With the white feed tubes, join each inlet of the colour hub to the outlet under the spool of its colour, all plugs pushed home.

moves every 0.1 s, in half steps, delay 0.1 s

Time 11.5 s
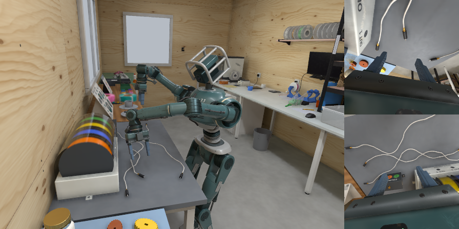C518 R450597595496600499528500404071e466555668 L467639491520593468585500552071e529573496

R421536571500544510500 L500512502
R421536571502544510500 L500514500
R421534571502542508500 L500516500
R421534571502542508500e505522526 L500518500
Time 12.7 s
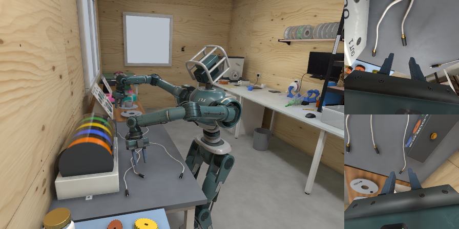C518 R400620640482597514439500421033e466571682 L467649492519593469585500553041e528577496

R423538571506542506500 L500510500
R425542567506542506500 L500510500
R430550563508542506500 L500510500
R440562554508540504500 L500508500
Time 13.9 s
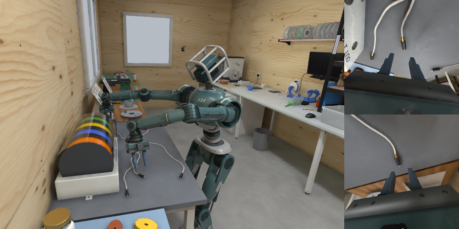C518 R372653668494593536402500482033e451595649 L467653492519593469585500553041e527580496

hold
hold
R502510502 L500510500
R506520504 L500520500
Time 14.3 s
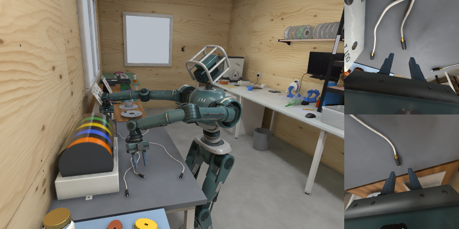C518 R372653668494593536402500482033e451595649 L467653492519593469585500553041e527580496

R508536508502498500500 L500536502
R508548506 L500548502500500502500
R506552504 L500550500
R504546502 L500542500
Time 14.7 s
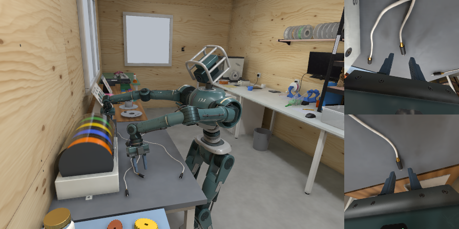C518 R374660669493593537402500482033e451596653 L467660492519593469585500553041e526583496

R502532500 L500528500
R500520500 L500518502
R500510500 L500508500
hold
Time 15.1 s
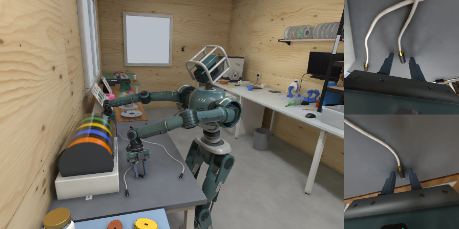C518 R374667670493593537402500482033e451600652 L467667492519593469585501553041e525587496

hold
hold
R500504498500500500467 L500500500500500500460
hold
hold
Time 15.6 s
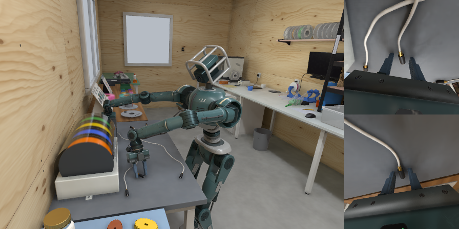C518 R374667670493593537402500482033e451601652 L467667492518593469585501553038e525588496

R496504500498498500500
hold
hold
R498504500500500500500
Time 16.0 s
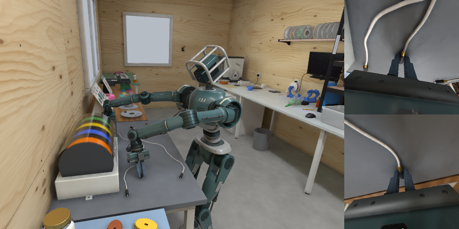C518 R375667669493593537402500481013e451601651 L467667492518593469585501553013e525587496

hold
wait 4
L498502502
hold
hold
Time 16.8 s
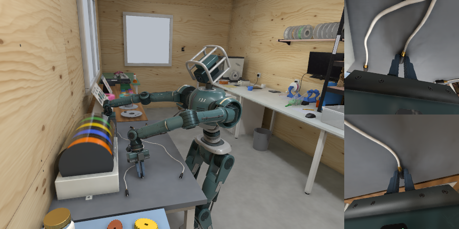C518 R374667669493593537402500481013e451601650 L467667492518593469585501553013e525588496

hold
R502488498 L498486500500502500500
R506470494500496500500 L496468500500506500500
R510452492500482500500 L494464498500522500500
R516446489500466500500 L494472498500540500500
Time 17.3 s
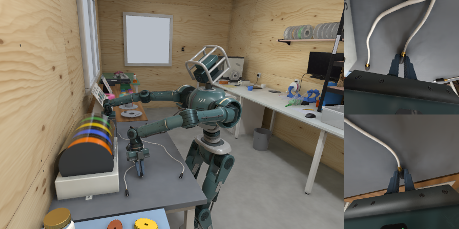C518 R375665669493593537402501480013e452597655 L466664492518593469586501551013e526586496

R521450483500456500500e529452585 L494478498500550498500
R525456477500452500500 L492480498500554498500
R531462473500450500500 L490482498500554500500e519470487
R535470471500448500500 L490482500500554500500e521474485
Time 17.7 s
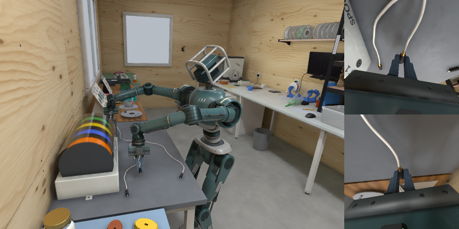C518 R379655665482593533412500452013e457586672 L465659492507593464598500520013e529581493

R539478469500450498500 L490480500500554500500
R541486468500450498500 L488482502500554500500
R543492466500450500500 L486484499500554500500
R543496466500450500500 L486484501500556500500
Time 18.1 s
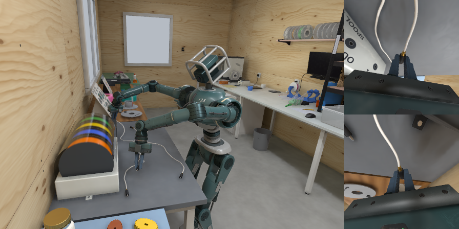C518 R386650660473593526432501427013e464584685 L463655492493593463599501485013e534576489

R543498466500450498500 L484484503500556500500
R545502466500450498500 L482486503500554500500
R545504466498450500500 L480488503500554500500
R545504466500450500500 L480490503502556500500
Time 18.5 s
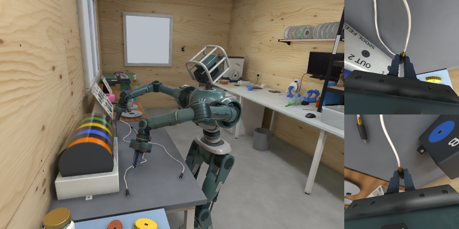C518 R397649651465593512468501405013e471586694 L459651492477593470582501442013e538575486

R545504466500452498500 L480494503502556500500
R545504466500452498500 L480498505500554500500
R541504470500456500500 L480500505500550500500
R537502473500462500500 L482500505500544500500
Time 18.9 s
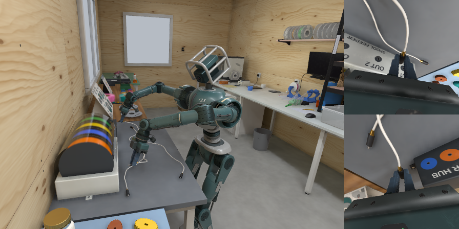C518 R405650645463593501500500400013e476589699 L456650493468592480556502417013e542577482

R529502479500472500500 L486502503500534500500
R521502485500482498500 L490502502500522500500
R510502492 L496502502500512500500
L498502500
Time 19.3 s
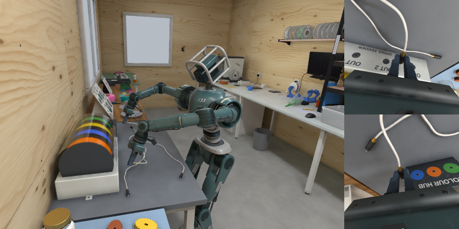C518 R413650639464593491526501403013e479591702 L452650494463592490529501404013e543579481

R500500500500500500500 L500500500
hold
hold
hold
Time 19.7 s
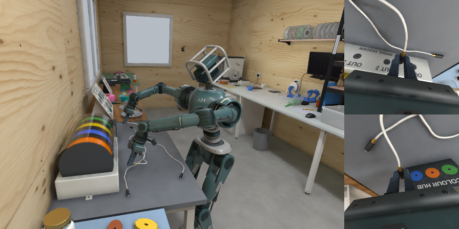C518 R413650639465593491527500404013e479591702 L452650494462592491527501404013e543580481

hold
hold
hold
hold
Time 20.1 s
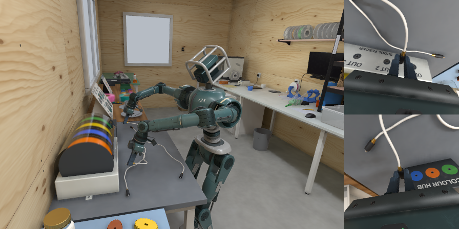C518 R413650639465593491527500404013e479591702 L452650494463592491527501404013e543580481

R501508486 L494506512e488496510
R501518470 L485514525
R500528454e469482471 L475522537
R496530450e461484462 L468526543
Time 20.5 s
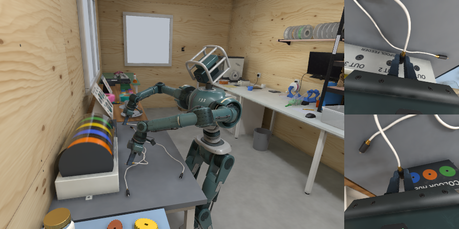C518 R413653635465593491527500404013e477590700 L450652497463592491527501404013e540579483

R488520459e467490467 L469518531
R485512475e477498475 L473510513
R484502487 L480502501
R488500496 L486500497
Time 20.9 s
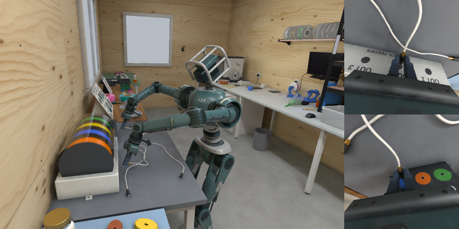C518 R411657628465593491527501404013e470588693 L443655502463592491527501404013e534582488

R490500498 L488500496
R490500498 L490500498
R490500498 L490500498
R490500498 L492500498
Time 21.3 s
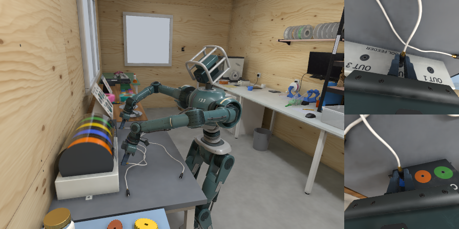C518 R408657627465593491527500404013e469588692 L441655502463592491527501404013e532584489

R490500498 L490500498
R488498498500500502500 L488498498500500502500
R486500495498500504500 L484498495500500504500
R480498493 L478498493500500506500
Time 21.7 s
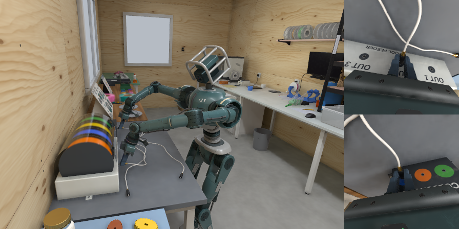C518 R407657627465593491527501404013e468587690 L440655501463592491527502404013e531585491

R472498493498500506500 L472498491
R464496491 L464498491498500508500
R464496489498500508500 L462498489
R460496488 L462498489498500510500
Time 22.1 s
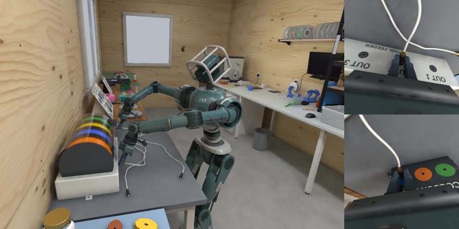C518 R405657626465593491527501404013e467587689 L438655501463592491527501404013e529586492

hold
L462498489
R466496491496500510500
hold
hold
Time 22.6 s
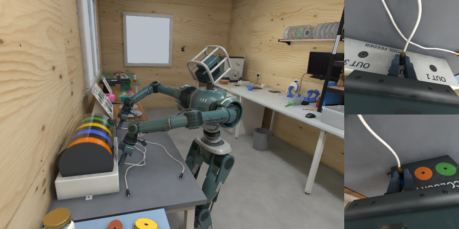C518 R405657626465593491527501404013e466587688 L438655501463592491528501404013e528587493

R478498493498500506500 L476498493500500508500
R490500496500500502500 L488500496500502504500
R498500500500500500500 L498500498500502502500
R504500500 L504500500500502500500
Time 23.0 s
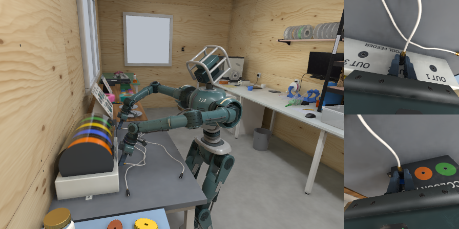C518 R405657626465593491527501404013e466587689 L438655501463592491528502404013e529586492

L504500500
R504500500500500498500
L504500500
hold
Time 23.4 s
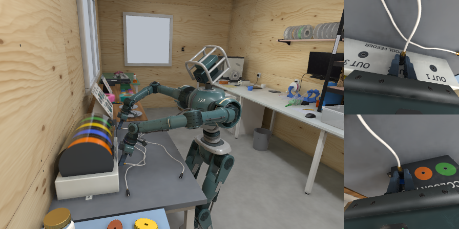C518 R405657626465593491527500404013e467587690 L438655501463592491527502404013e530585491

R502498500500500500500 B500500500
hold
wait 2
R502498500500500500520 L506500502500500498520
R502500500
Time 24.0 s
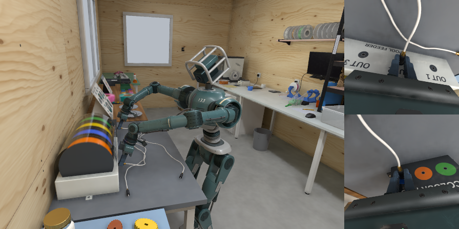C518 R405657626465593491527500404013e467587689 L438655501463592491527502404015e530585491

R504500502
R502502502
hold
hold
R506488500 L512486500500500500540
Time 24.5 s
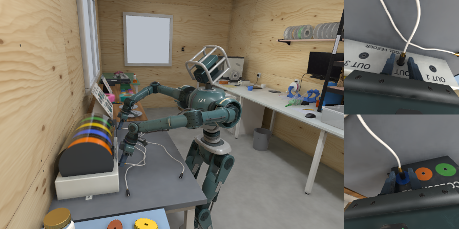C518 R405657626465593491527500404033e467587690 L439655501463593491527501404033e530585491

R512474504500502498500 L524468501500496500540
R520458513500512500500 L536454491500480500540
R525450523500522500500 L545450480500464500540
R527454531500534500500 L545460464500452500500
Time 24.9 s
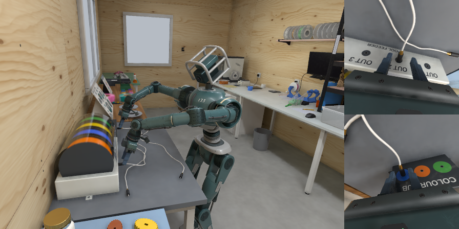C518 R407652628465593492524500403033e469587692 L443650501464593489533502406053e534580488

R525466539500542500500 L540472449500446500500
R522482545500546500500 L534486441500444500500
R520490551502546500500 L528494439500444500500
R518500555502546500500 L524502437500444498500
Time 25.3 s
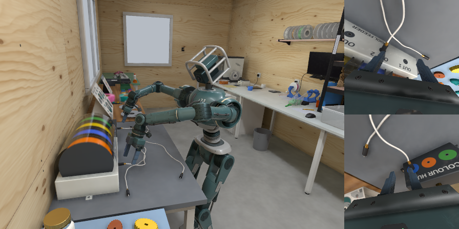C518 R413645635464593502495500400033e473588697 L452643491470593477565502424084e539574485

R516506555500546500500 L523506435500446498500
R518512553500548500500 L522512437500446500500
R518516553500546500500 L520514437498444500500
R516518551500546500500 L518516437498444500500e486510509
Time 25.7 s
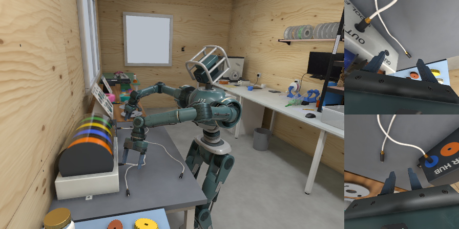C518 R417645647466593514462500408033e477590700 L457645478482593468590502456084e539575485

R516522549500544500500 L516518441500446500500
R514522541502538498500 L512520446500450500500
R513522531502532498500 L510522454500458500500
R509518520500522500500 L503520466500470500500
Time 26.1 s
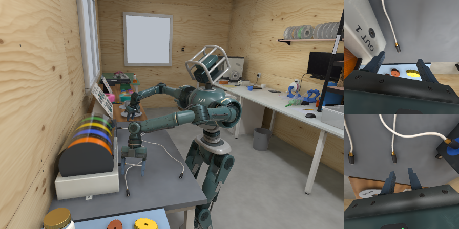C518 R420650657473593525435501424033e480592703 L461649465497593464600501495084e535579487

R507516516500512500500 L503518476500482500500
R506510508 L500510488500492500500
R502504502500502500500
hold
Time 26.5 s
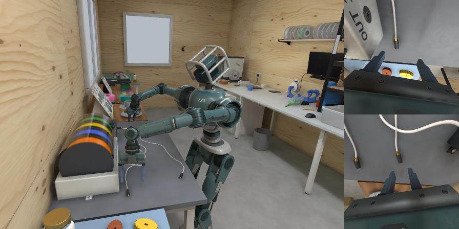C518 R422653660476593528427501432033e481593703 L462652459503593464599501511084e533583489

hold
R500508500 L500508500500500500493
R500520500 L500520500
R502538498 L500540500
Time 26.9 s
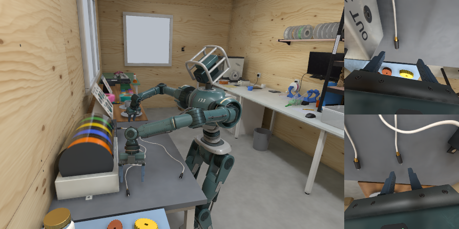C518 R422653660476593528427501432033e481593703 L462653459503593464599501511079e532583489

R504550498 L500552500
R504552498 L500552500
R502546500 L498544500
R502532500 L500532500
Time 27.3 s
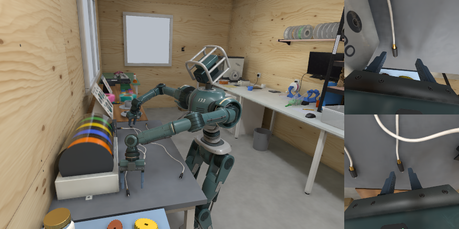C518 R422663660476593528427501432033e479593702 L462662459503593464599501511077e531589489

R502520500 L500520500
hold
R500502498
hold
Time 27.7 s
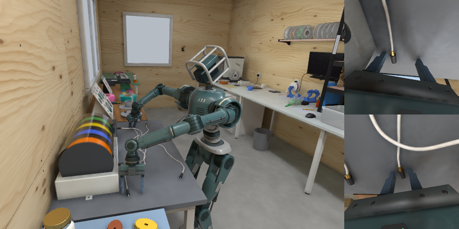C518 R423668660476593528427501432033e478594702 L462667459503593464599501511077e530592490

R500500500500498500500
L500500500
hold
R500500500500500500467 L500500500498500500460
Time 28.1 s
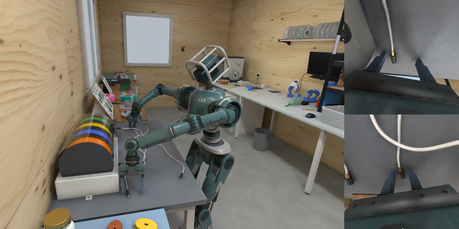C518 R423668660475593528427501431033e479594702 L462667459503593464599501511077e530592490

L500500500498500500460
L500500500500500500460
L500500500502500500460
L500500500500500500460
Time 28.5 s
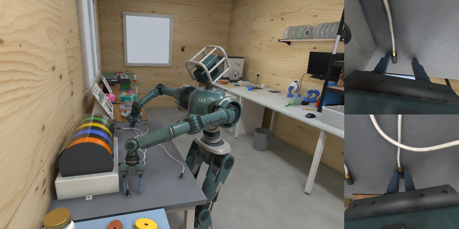C518 R423668660475593528427501431014e479594702 L462667459503593464599501511052e530592490

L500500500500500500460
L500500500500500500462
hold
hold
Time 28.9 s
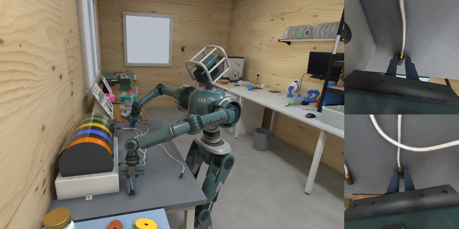C518 R423668660475593528427501432013e479594702 L462667459503593464599501511016e530592490

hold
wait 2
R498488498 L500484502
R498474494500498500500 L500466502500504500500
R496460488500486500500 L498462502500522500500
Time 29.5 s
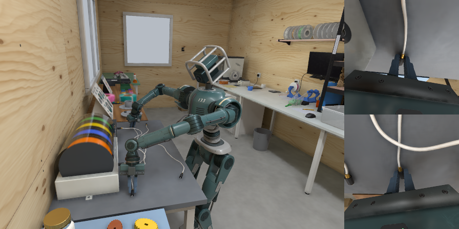C518 R423667660475593528427501431013e479593702 L462666459503593464599501511013e531591490

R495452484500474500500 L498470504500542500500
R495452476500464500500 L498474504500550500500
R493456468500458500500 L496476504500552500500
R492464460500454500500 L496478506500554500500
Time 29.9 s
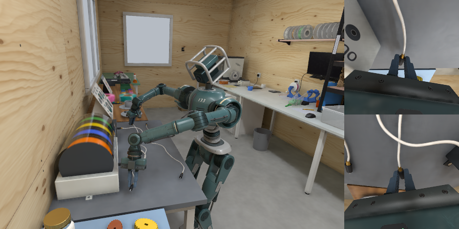C518 R422658656471593523440501420015e480593703 L461659460494593464599501486014e536585485

R490472454500454500500 L496478508500556500500
R490478450500456500500 L496476510502554500500e535482479
R492484448498456500500 L497480514502554500500e533484481
R492492448498456500500 L499482516500554500500
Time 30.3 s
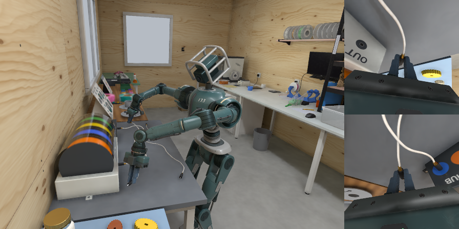C518 R420651647465593512469501405013e479592702 L460654462479593469586502448013e543581480

R492496446500456500500 L499482518500554500500
R492500446500456500500 L499486522500554500500
R492502448500458500500e483486481 L501490524502554500500
R494502456500464500500 L503496524502550500500
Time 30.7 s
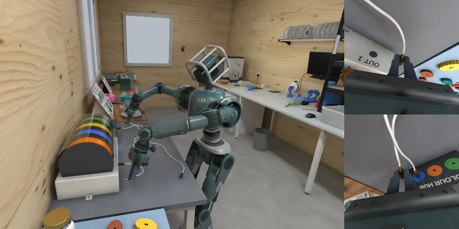C518 R418650636464593500501501400013e476591699 L460650466468592479559502419013e550580476

R493500462500470500500 L501500522500542500500
R497502472498478500500 L501504518500530500500
R497502482498486500500 L501502514500520500500
R498502492 L502502506500510500500
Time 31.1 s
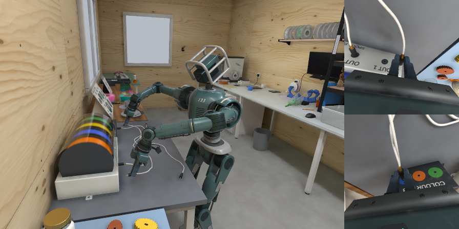C518 R417650627465593492524500403013e473589696 L460649470463592489531502405013e554581474

hold
hold
hold
R501508486 L494506512
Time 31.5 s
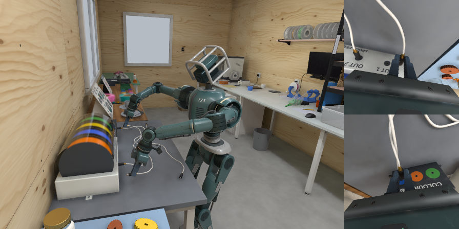C518 R417651626465593490527500404013e472589696 L460650471463592491527502404013e554582474

R499518468 L483516525
R496526454 L473524537
R492528448 L468526541
R488520457 L469520529
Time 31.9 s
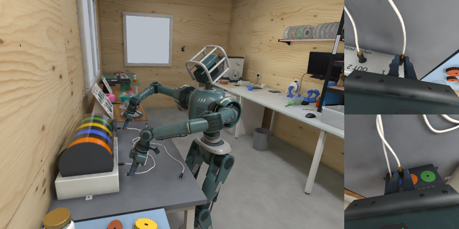C518 R416655619465593491526500404013e468588691 L456653477463592491527502404013e550583476

R483510475 L474510511
R484502489 L480502501
R488500496 L486500499
R488500498 L488498498
